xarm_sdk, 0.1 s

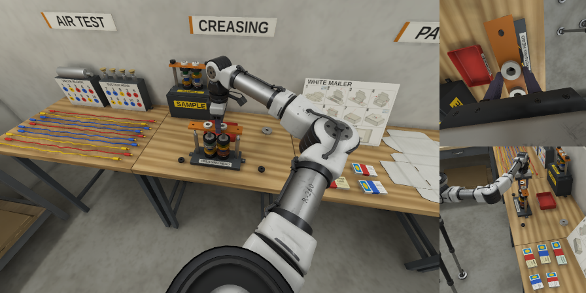R 781 87 1040, 0 0 -100, -100 3 0, 42. Base. Head 8 45. Camera 251 11 1461, 70 10 -71, 14 -99 0
arm.set_servo_cartesian([780.6, 86.6, 1040.0, 180.0, -0.1, -91.6])
arm.set_gripper_position(322)
base.move(0.0, 0.0, 0.0)
head.move(7.9, 45.0)

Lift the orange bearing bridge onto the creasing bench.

arm.set_servo_cartesian([792.0, 109.1, 1045.0, 180.1, 0.0, -91.7])
arm.set_gripper_position(245)
base.move(0.1, 0.0, 0.0)
